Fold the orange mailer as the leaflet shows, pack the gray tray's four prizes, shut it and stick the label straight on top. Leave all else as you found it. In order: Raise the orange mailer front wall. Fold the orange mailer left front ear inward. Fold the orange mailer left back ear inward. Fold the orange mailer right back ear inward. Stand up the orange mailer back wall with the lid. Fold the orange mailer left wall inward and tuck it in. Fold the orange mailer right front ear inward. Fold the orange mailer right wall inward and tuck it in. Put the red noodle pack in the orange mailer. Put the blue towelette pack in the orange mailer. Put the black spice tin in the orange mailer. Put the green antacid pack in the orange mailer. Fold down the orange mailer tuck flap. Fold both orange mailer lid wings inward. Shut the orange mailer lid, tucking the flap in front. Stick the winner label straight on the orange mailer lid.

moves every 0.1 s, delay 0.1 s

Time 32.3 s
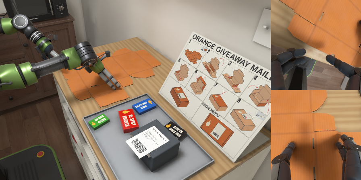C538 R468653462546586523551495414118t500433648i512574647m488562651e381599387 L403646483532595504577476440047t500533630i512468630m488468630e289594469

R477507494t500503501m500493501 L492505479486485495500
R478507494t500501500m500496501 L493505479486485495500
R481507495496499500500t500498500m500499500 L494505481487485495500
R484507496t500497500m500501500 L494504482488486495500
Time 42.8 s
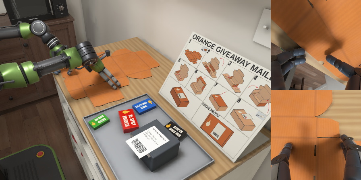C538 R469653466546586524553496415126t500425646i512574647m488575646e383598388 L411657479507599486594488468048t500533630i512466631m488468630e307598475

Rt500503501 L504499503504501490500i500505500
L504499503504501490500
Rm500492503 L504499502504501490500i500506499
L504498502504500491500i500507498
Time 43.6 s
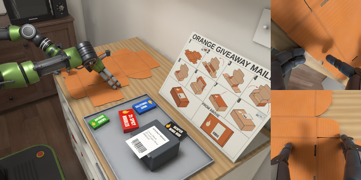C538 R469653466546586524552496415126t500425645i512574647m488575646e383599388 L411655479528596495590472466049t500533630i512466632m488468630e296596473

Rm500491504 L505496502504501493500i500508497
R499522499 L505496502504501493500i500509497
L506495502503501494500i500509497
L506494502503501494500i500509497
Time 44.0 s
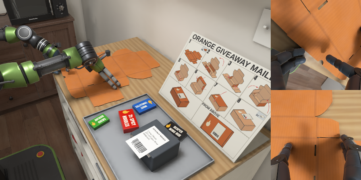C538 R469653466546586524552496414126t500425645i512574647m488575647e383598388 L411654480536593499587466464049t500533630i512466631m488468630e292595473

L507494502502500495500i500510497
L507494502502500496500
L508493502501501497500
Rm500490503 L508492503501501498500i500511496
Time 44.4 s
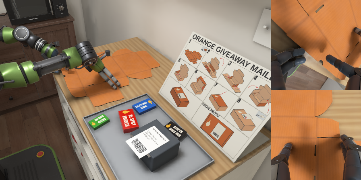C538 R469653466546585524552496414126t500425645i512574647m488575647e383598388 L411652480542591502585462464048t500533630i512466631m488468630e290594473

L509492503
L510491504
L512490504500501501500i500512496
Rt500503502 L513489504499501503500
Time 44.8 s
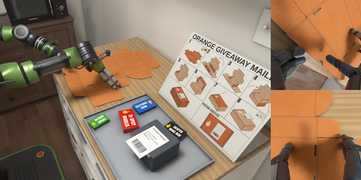C538 R469653466546585524551496414126t500425645i512574647m488575646e383598389 L412649480543590502584461463048t500533630i512466630m488468630e290595473

L515488505497501505500i500512497
L517488506496501507500
Rm500489503 L520487508494501509500i500513497
L521488509493502510500
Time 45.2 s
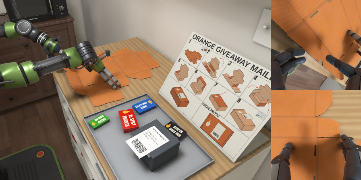C538 R469653466546585524551496414126t500425646i512574647m488575646e383598389 L414646481538593500586465464048t500533630i512467629m488468630e294596473

Rt500503501 L520490509493502509500i500512498
Rm500489504 L517493507494502507500i500510500
Li500506500
L507498503498501502500i500504501
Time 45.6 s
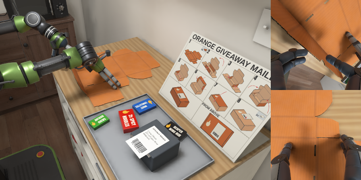C538 R469653466546586524551496414126t500424646i512574647m488574646e383598388 L419642483528596492589471465045t500533630i512473628m488468630e305598474

Li500503501
Li500502501
Li500501500
Rm500489505 L504502502i500499500
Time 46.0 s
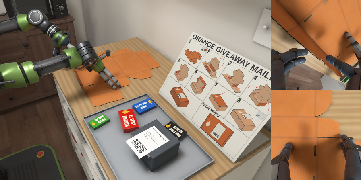C538 R469653466546586524551496414126t500424645i512574647m488574646e383598388 L420641484526596490590472465045t500533630i512473630m488468630e307598475

L507503504500503502500i500499500
Rt500504501 L511504506501505503500i500498500
Rm500489504 L519505510501509503500i500498501
L527506514501513502500i500498501
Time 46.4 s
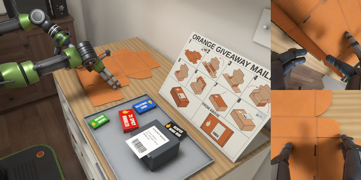C538 R469653466546585523551496414126t500425645i512574647m488574647e383598388 L422642485523597490588475461047t500533630i512470630m488468630e311599476

L532507516500514500500i500499501
Rt500504502m500488503 L533509516499514499500
L529511514499511499500
L523512511499508500500
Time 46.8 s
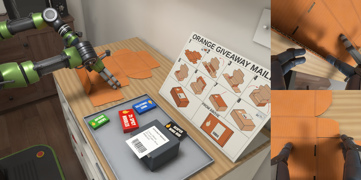C538 R469653466546586523551496414126t500424645i512574647m488574647e383598388 L431644489522597487582475449048t500533630i512468631m488468630e321599478

L515508507500506500500
Rt500505503 L507504503500505500500
L498499500501508500500i500502500
L491496497502512502500
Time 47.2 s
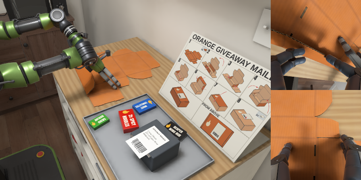C538 R469653466546585524551496414126t500424645i512574647m488574646e383598388 L434646490521597485578475443048t500533630i512467631m488468630e328598481

L482492492503517503500
Rt500506502 L475488488504520505500i500502500
L469485486506522505500
L467482489508521505500
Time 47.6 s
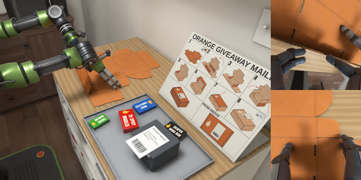C538 R469653466546586524551496414126t500425646i512574647m488574646e383599388 L427642487515598486567480428048t500533630i512468631m488468630e327599480

L466482497510517502500
Rm500487505 L466485508512512498500
L466489521514507493500i500499500
L468494530516503489500
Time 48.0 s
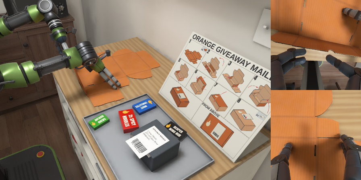C538 R469653466546586524551496414126t500425645i512574647m488575646e383599388 L415636487513599496552490415047t500533630i512469631m488468630e320599478

L471501532516501488500
L476508529514500489500
L484516521510500492500
L491521514506500495500
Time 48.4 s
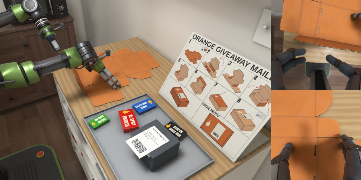C538 R469653466546586524551496414126t500425645i512574647m488575646e383599388 L405637498527595513550498413047t500533630i512468631m488468630e305598472

L497522507
L500518504
Rm500486505 L502512502
L502507501
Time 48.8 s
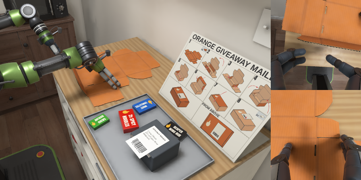C538 R469653466546586524551496414126t500425645i512574647m488575647e383598388 L403643500530594517550500413047t500533630i512468631m488468630e301597469

Rm500486504
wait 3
Rt500506502m500486505
L504502502
Rm500485505
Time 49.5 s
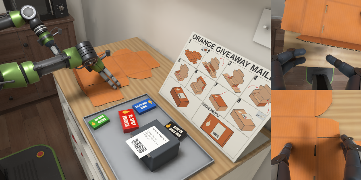C538 R469653466546586524551496414126t500425645i512574647m488575646e383599388 L403644500530594517550500413047t500533630i512468631m488468630e300597469

L505502502
hold
Rt500506503
hold
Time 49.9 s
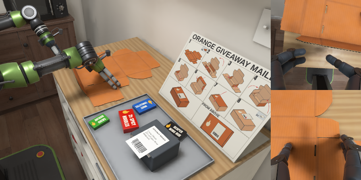C538 R469653466546586523551496414126t500425645i512574647m488575646e383598388 L403644500530594517550500413047t500533630i512468631m488468630e301597469

hold
hold
R499522499t500507503 L502501501 B500502498
R500522499496498500500 L502501500500499500500 B500504496
R500522500496497500500m500485505 L502501499500498500500 B500507493
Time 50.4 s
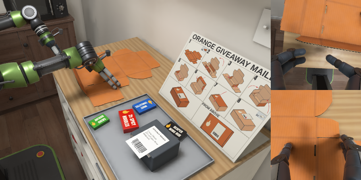C538 R469653466546586523551496414126t500424645i512574647m488574647e383598389 L404644500530594517549500413047t500533630i512468631m488468630e301597469

R501522500496497500500 L502502498500498500500 B500510491
R502522500496496500500 L502502497500497500500 B499512489
R502522500495496500500 L501502496500497501500 B499514487
R502522500495496500500 L502501495500497500500 B500515486
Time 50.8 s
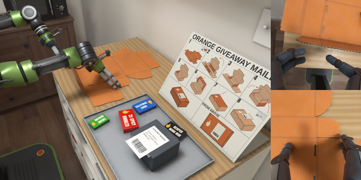C538 R469653466547585524551496414126t500424645i512574647m488574647e380598392 L403644500530594517550500413047t500533630i512468631m488468630e298597475

R502522500495496501500 L502501495500497500500 B500515486
R502522500495496501500t500508503 L503501496500497500500 B500514487
R502522500495496500500 L503501495500497500500 B500513488
R502522500496496500500 L502501495500497501500 B500512489
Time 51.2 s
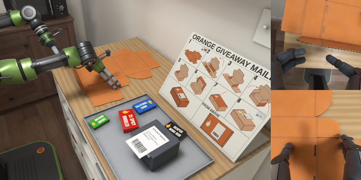C538 R469653466546586524551496414126t500425646i512574647m488575647e379598395 L403644501530594517549500413047t500533630i512468631m488468630e297597480

L502502496499497501500 B499510490
R501522500t500507502m500484504 L502501497 B499507493
R500522499495498500500 L502501499500499500500 B500504496
Rm500483505 L503501499
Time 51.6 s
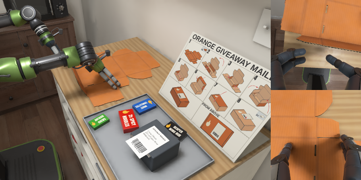C538 R469653466546585524551496414126t500425645i512574647m488575646e377598398 L403644500530594517550500413047t500533630i512468631m488468630e295596486

Rm500483505
Rt500508503
hold
Rt500508504m500483505
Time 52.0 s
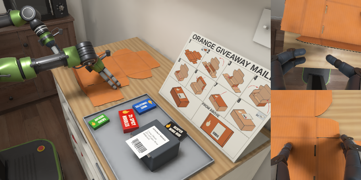C538 R469653466546585523551496414126t500424645i512574647m488574646e377598398 L403644500530594517550500413047t500533630i512468631m488468630e295596486

Rt500509504
hold
Rm500483506
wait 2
L501505501
Rt500510504 L500510501
L498516501
L497518501
